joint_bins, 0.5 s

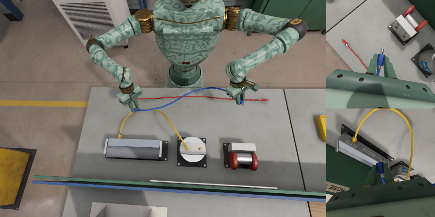R joints 100 58 -79 107 -128 93 -29, 566 -269 231, 45 14 -88, -71 66 -25, 18. L joints 132 45 -118 115 -128 105 -111, 508 273 228, 30 31 -90, 60 -79 -7, 19. Torso joints 290. Base. Camera 910 -29 1104, -37 -10 -92, -5 100 -8

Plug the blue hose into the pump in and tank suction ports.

117 76 129 133 83 110 226 1 120 137 124 115 128 100 86 1 128 128 128 128
